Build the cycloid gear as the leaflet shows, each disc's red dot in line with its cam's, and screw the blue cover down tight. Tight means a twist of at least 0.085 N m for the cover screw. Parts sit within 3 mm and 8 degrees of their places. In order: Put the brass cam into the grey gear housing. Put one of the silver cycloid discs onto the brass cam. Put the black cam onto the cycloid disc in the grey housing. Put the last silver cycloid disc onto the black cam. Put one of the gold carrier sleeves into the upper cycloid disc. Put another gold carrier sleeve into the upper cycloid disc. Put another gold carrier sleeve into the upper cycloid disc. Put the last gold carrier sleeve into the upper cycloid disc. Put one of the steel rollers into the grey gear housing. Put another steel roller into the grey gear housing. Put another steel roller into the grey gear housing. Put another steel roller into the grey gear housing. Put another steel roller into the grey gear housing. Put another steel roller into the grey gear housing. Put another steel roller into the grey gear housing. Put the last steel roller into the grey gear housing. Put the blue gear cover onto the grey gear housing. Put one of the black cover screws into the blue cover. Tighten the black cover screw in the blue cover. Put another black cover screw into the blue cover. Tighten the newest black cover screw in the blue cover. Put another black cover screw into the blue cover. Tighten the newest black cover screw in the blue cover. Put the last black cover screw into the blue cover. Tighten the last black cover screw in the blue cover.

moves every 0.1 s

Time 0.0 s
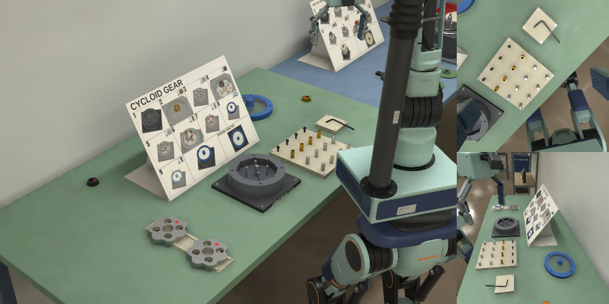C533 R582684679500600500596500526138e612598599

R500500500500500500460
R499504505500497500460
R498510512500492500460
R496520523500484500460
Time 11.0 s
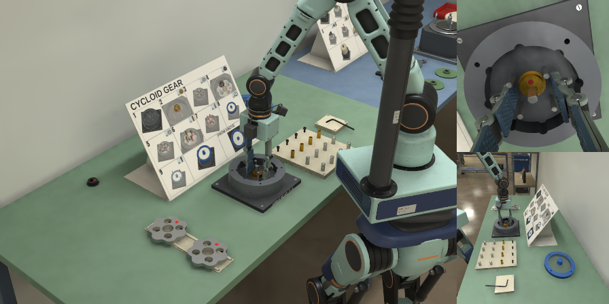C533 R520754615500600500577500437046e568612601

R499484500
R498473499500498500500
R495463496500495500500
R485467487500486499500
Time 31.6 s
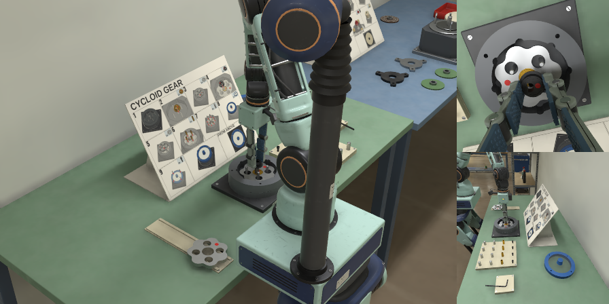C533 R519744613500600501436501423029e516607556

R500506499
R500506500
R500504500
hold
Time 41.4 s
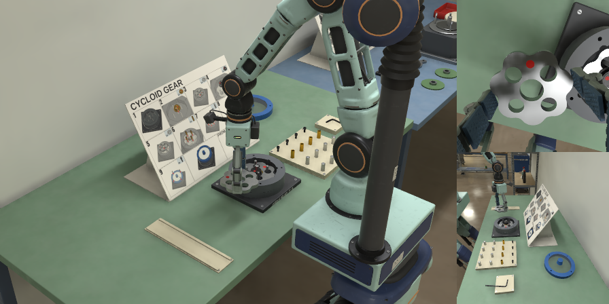C533 R508740587501600499502501600100e553602557

R518499540501451500500
R518498541500451500500
R518499541500451500500
R515502536500456500500
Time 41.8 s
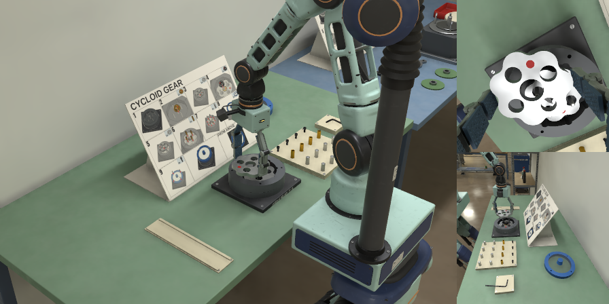C533 R516740605501600499435501576100e557604566

R513506530501463500500
R508511519501477500500
R504514508501490500500
R501510502501497500500
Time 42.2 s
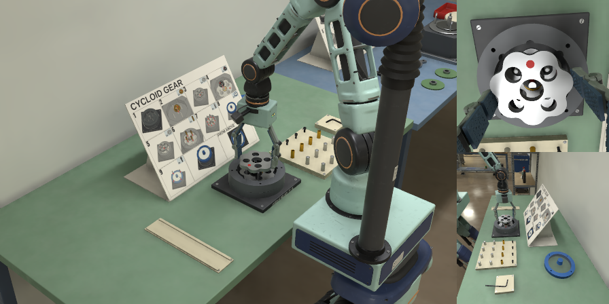C533 R520745614501600500411501546100e558607575

R500503499500499500500
R500499499
R500498500
R500499500
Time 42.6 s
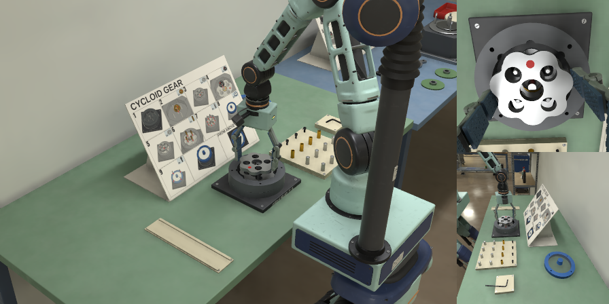C533 R520746614501600500411501546100e557607575

R499504499
R499509498
R499509499
R500507500
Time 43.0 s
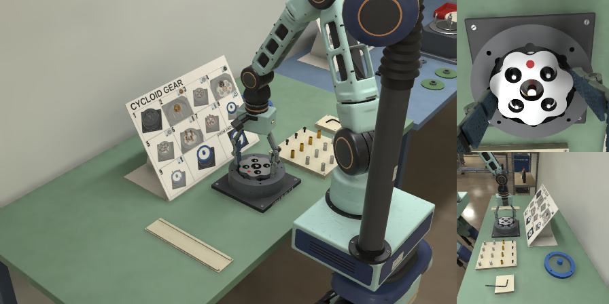C533 R519750614501600500411501546100e556609577

R500504500
hold
hold
R500501499500500500510
R500501499500500500507
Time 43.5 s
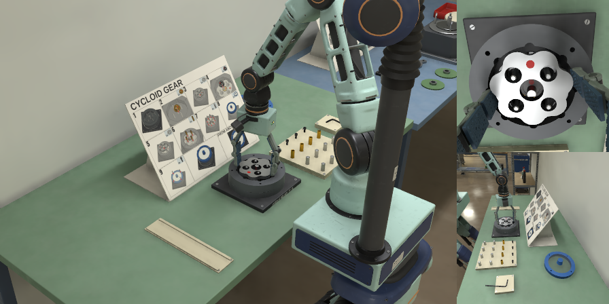C533 R519750614501600500411500546101e556609578

hold
hold
hold
hold
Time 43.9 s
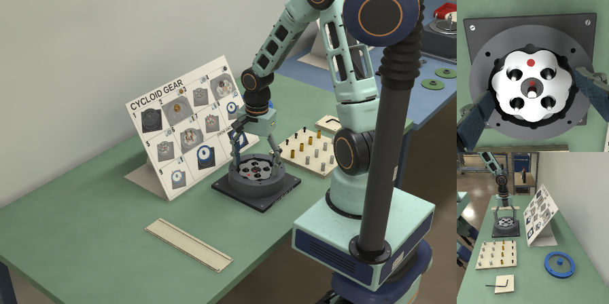C533 R519750613501600500411501546107e555609578

R500490501
R501480502500503500500
R506477506500513500500
R512481512500525500500
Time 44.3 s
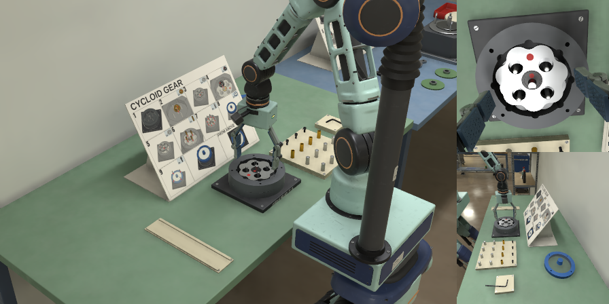C533 R520744614501600500415500553107e558607574

R516488518500536500500
R519496521500543500500
R521500522500546500500
R522501523500548500500
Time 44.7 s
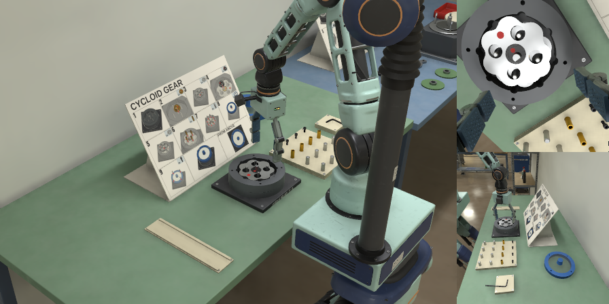C533 R528741623500600500461500592107e559606573

R521501523500547500500
R522501523500547500500
R521500522500547500500
R522500522500548499500
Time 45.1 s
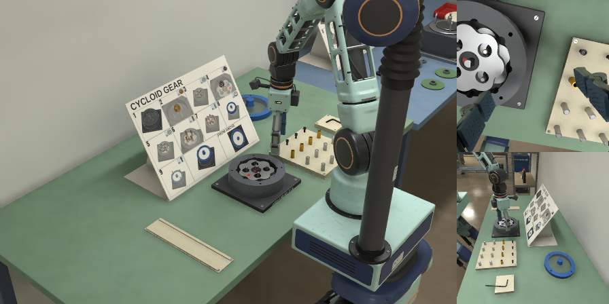C533 R538741633499600500531501595107e559608576

R521500523500547499500
R521500522501546500500
R520502520501543500500
R517505517500537500500
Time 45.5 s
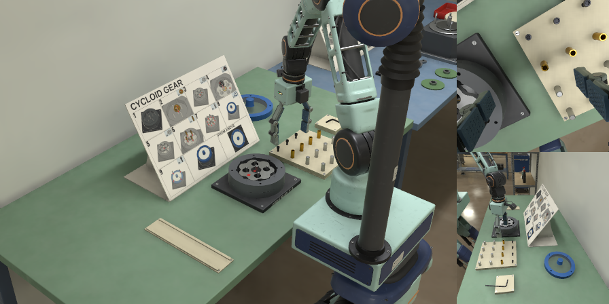C533 R547741642499600500585500553107e557610580

R510511510500522499500
R505515505500510499500
R501511501501503500500
hold
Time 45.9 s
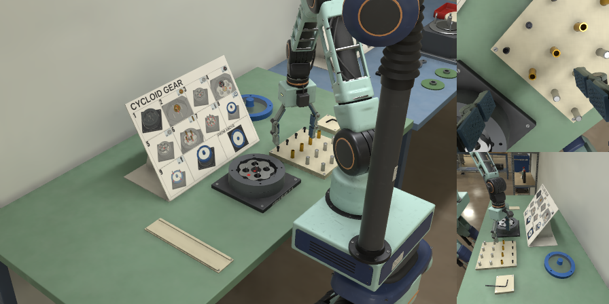C533 R549746645500600500594500533107e555613585

hold
hold
R500503500500500500460
R500506501500500500460
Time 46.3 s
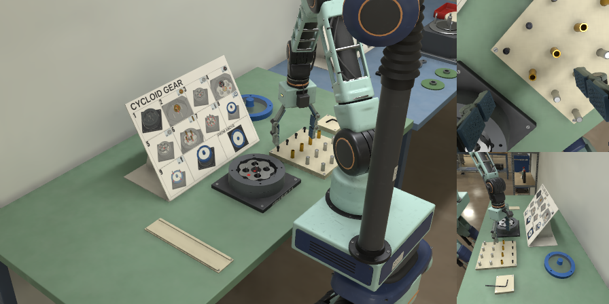C533 R549746645500600500594500533106e555613585

R500507501499500500460
R500507501500499500460
R500507500500499500460
R500508500500500500460
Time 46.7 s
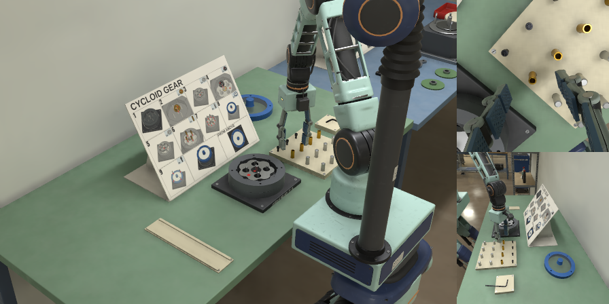C533 R549749645500600500594500534057e555615587

R500509501500500500468
R500511501
R500512500
R500512500
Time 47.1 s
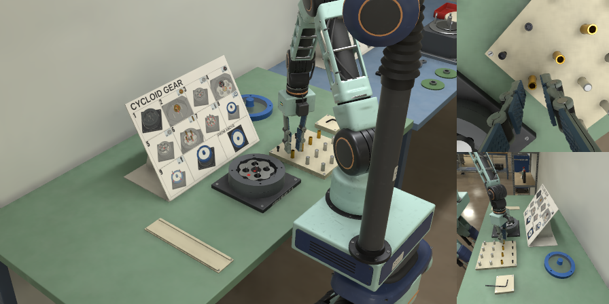C533 R549754645500600500594500534025e554617590

R499507500
hold
R500500500
hold
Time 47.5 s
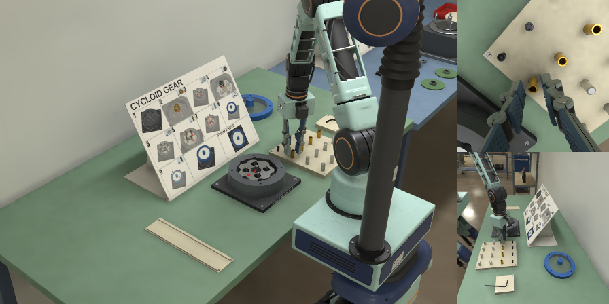C533 R549756645500600500594500534025e554618591

R500500500500500500475
hold
hold
hold
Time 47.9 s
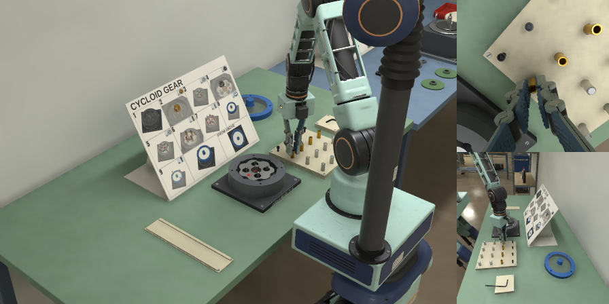C533 R549756645500600500594500534011e554618591

hold
hold
R500498500
R500491500
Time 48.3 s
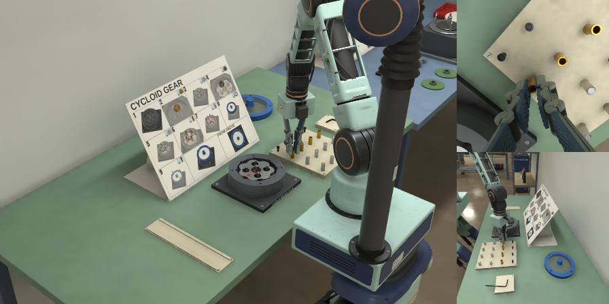C533 R549755645500600500594500534011e554618591

R500481500
R500467500
R499457498
R491458488
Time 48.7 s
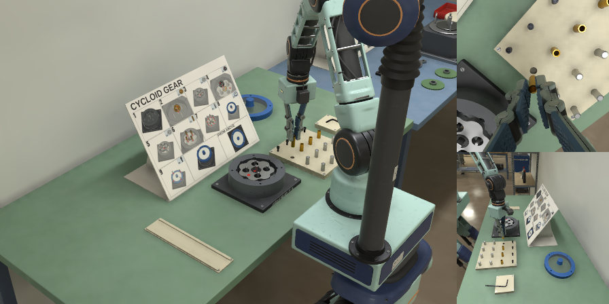C533 R549740645499600500594500534011e556612583

R482468475
R472484462
R466494455
R464499451
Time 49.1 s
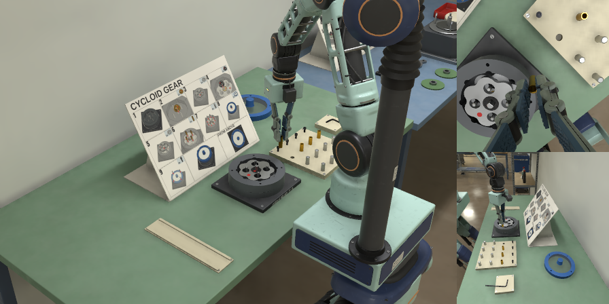C533 R536734628500600501594500533011e556605568

R464500450
R465502452
R469504458
R480510473
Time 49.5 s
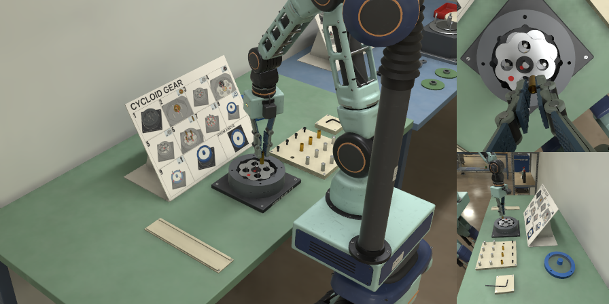C533 R522735609500600501594500534011e555602558

R491514487
R497510496
hold
hold
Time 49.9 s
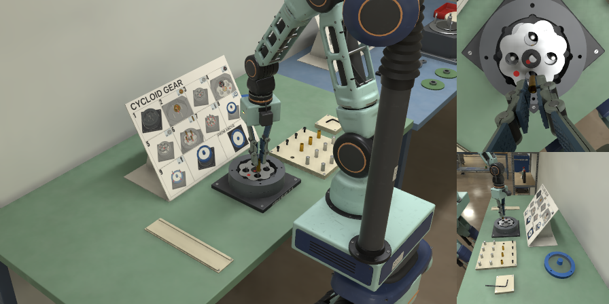C533 R521739607500600500594500534011e552603559

R501505500
R500511500
R500515500
R500517500
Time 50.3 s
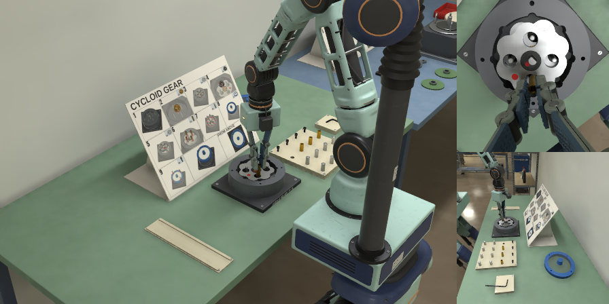C533 R521744607500600500594500534011e550604562

R500517500
R500514500
R501507500
R501502500
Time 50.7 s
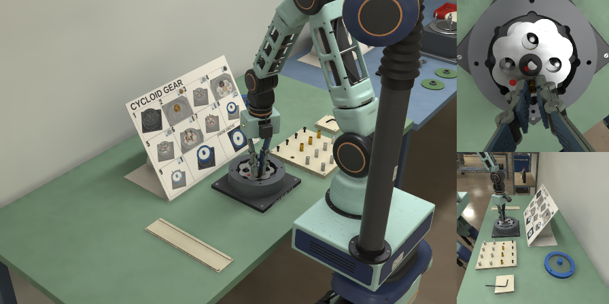C533 R521748607500600500594500534011e547606565

hold
R500500500500501500500
hold
hold
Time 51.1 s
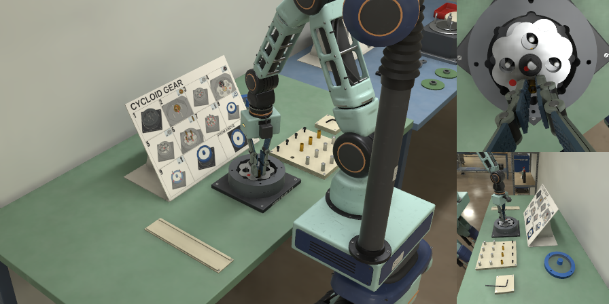C533 R521748607499600500594501533011e547606565

R500500500500500500514
hold
hold
hold
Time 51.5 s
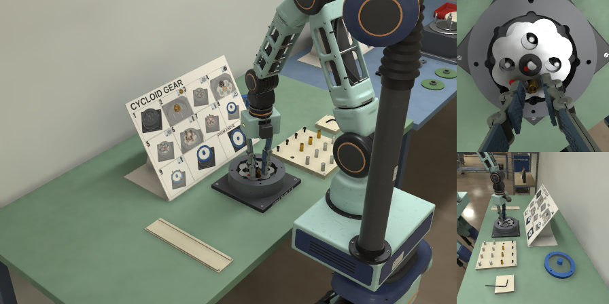C533 R521748607499600500594501533025e547606565

R500498500
R500490501
R502480504
R511477516
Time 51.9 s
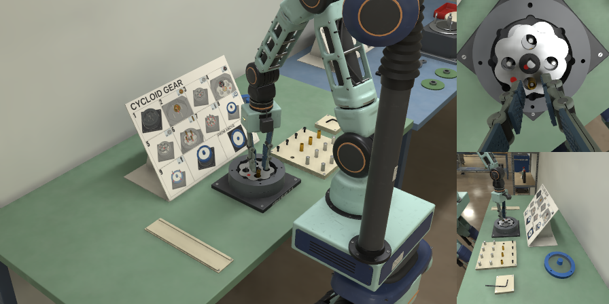C533 R522743608499600500594501533025e550604563

R522480530
R531489541
R536496549
R538501551
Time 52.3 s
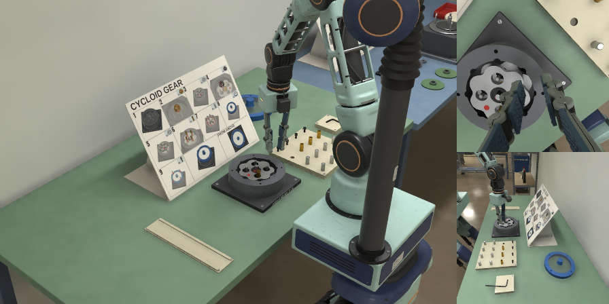C533 R536738627499600500594501533025e554605568

R539501551
R538500550
R537502549501500499500
R533510544
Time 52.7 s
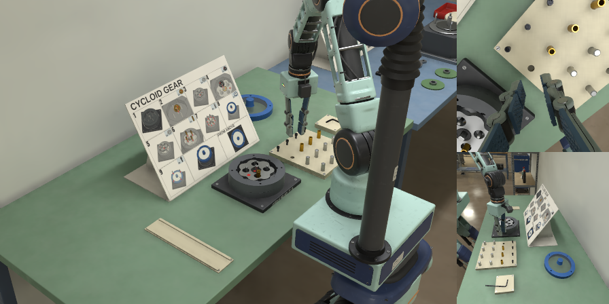C533 R552739648500600499594501533025e557611581

R526520534
R514528519
R505533507
R499530501
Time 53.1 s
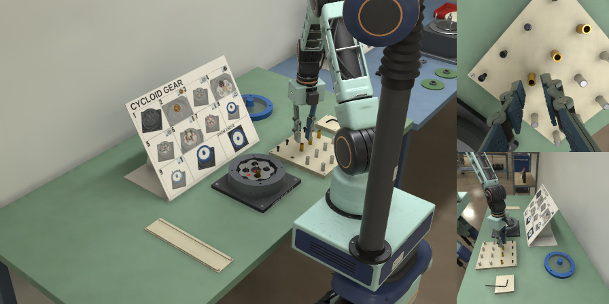C533 R558751655500600499594500533025e558619593

R499522499
R500512499
R500504499
hold
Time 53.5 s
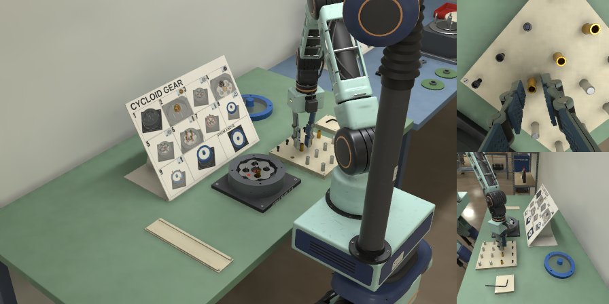C533 R558756655500600500594500533025e557621596

hold
R500500500500500500475
hold
hold
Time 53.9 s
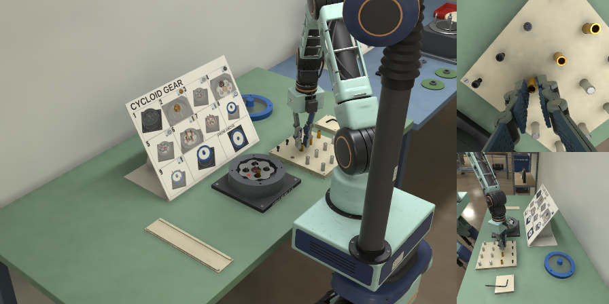C533 R557756655500600500594500533012e557621596

hold
hold
hold
R500498500
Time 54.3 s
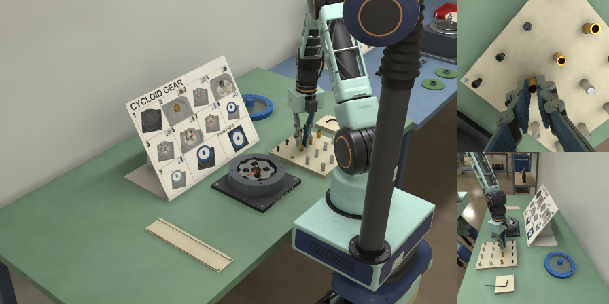C533 R557756655500600500594500533011e557621596

R500490500
R500480500
R499466500
R497456499
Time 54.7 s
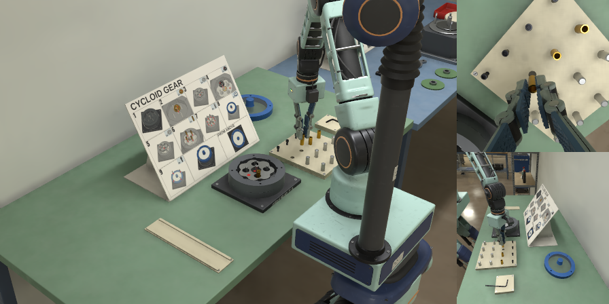C533 R557745655500600501594500533011e558617591

R487459489
R475470477
R462485467
R454494460
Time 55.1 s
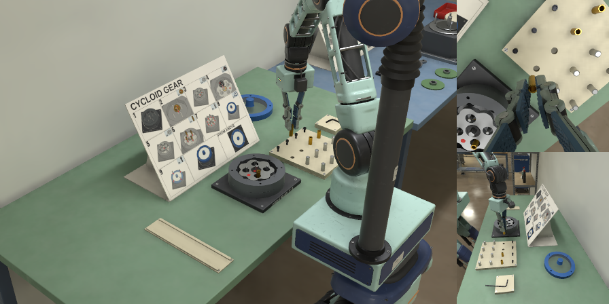C533 R545734644500600501594500533011e557609579

R452500457
R453501458
R455501460
R460503464
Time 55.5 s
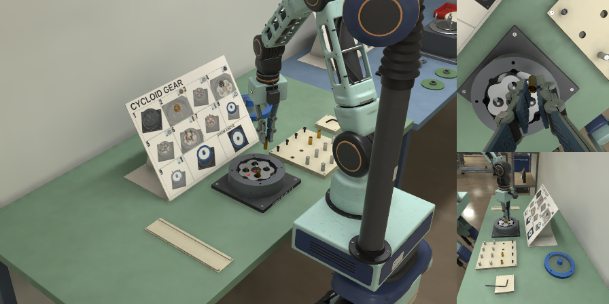C533 R525734626501600501594499533011e552606568

R474510476
R487515488
R496511497
hold
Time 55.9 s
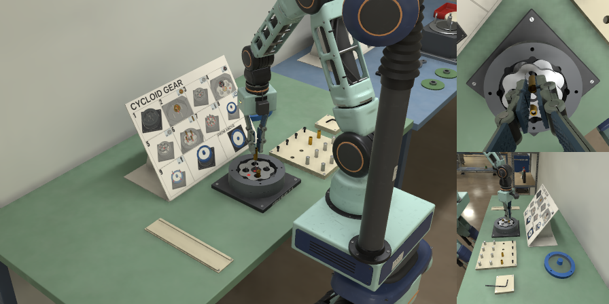C533 R519739622500600500594500533011e548607568

hold
hold
hold
R500505500
R500510500
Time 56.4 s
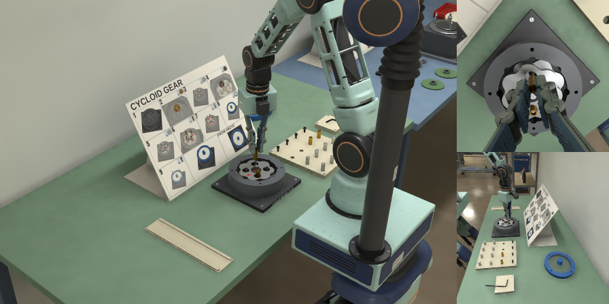C533 R520739622500600500594500533011e548607568

R500515500
R501518500
R500517500
R500514499501500500500
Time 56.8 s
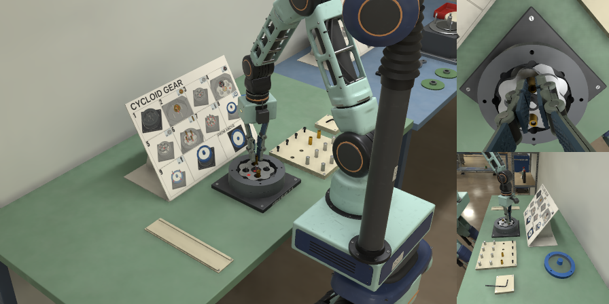C533 R519746622500600500594500533011e545610572

R501508499
hold
hold
R501500500500500500514
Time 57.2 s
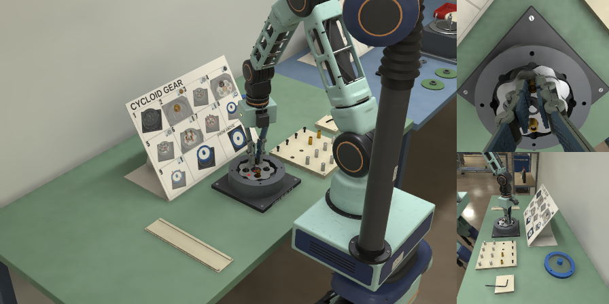C533 R520748622500600501594500533011e544610573

hold
hold
hold
R499494501
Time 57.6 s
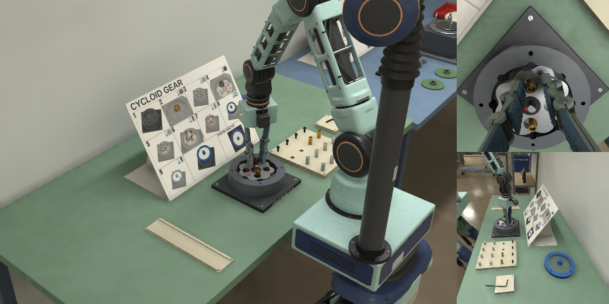C533 R520748622500600501594500533025e545610573

R500483501
R508477508500497500500
R521478520499492500500
R534485533499488500500
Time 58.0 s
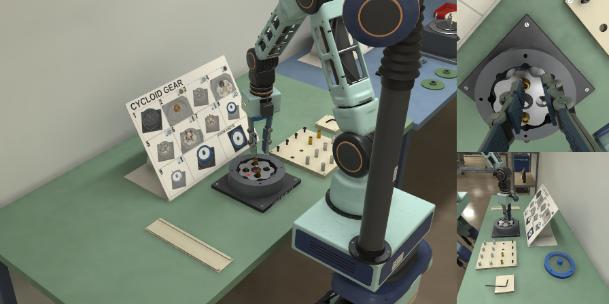C533 R524740626500600501593500538025e549607570

R543493541500485500500
R547499544500483499500
R547501545500483499500
R547501545500484499500
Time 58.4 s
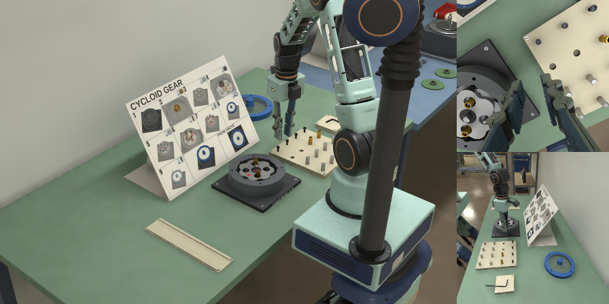C533 R543738644500600500581500559025e557610580

R547500545500484500500
R544505541500484500500
R539514536501486500500
R526523525501491500500
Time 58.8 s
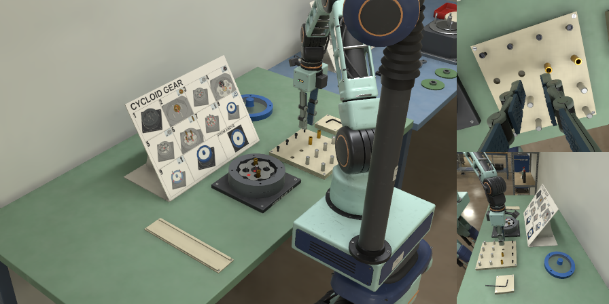C533 R562741662500600499565501576025e565617593

R512531511501496499500
R502533502
R499528500
R499518500501500500500
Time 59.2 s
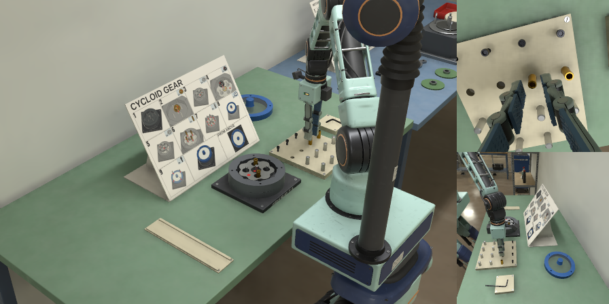C533 R566754665501600499562500578025e566624601

hold
hold
hold
R500500500
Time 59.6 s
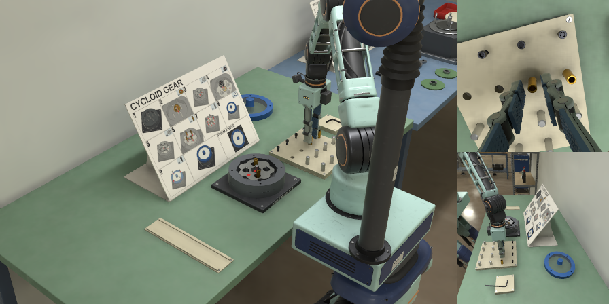C533 R565756665500600500562500578025e566625602

R500500500500500500475
hold
hold
hold
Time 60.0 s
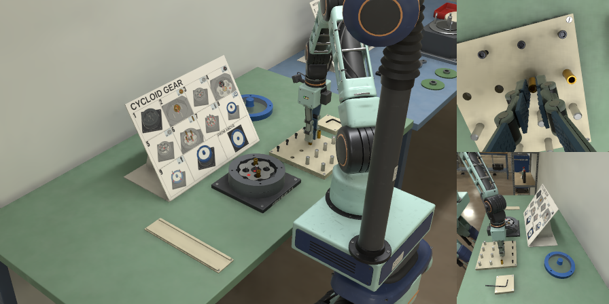C533 R565756665500600500562500578012e566625602

hold
hold
R500499500
R500492500
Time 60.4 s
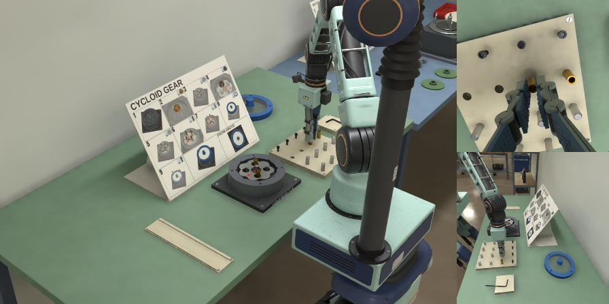C533 R565756665500600500562500578011e566625602

R500481500
R500467500
R498459498
R490460490
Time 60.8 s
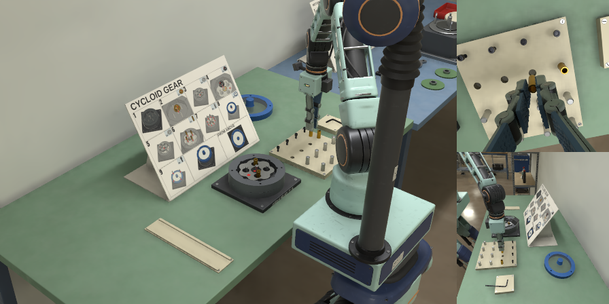C533 R565743664500600500562499578011e567619595

R480467480
R468482469
R459493461
R456500457
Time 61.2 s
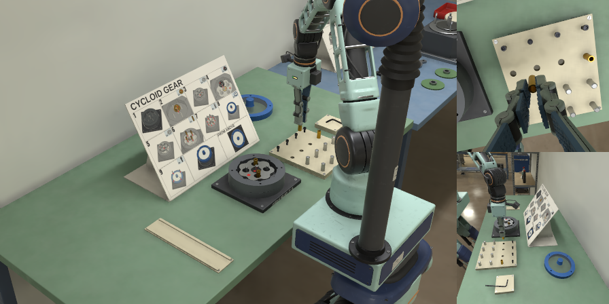C533 R552734652500600501562499578011e563611583

R456500457
R456500457
R456500457
R457500457
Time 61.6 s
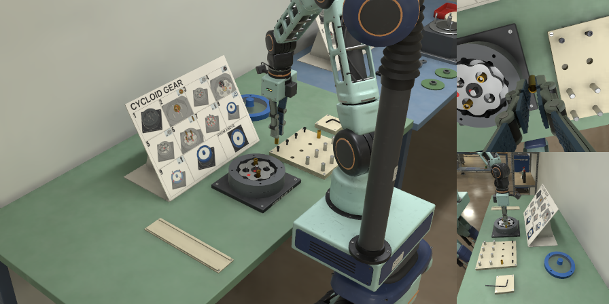C533 R533734634501600501562499578011e557606573

R457500457
R459501460
R464504464
R477509477
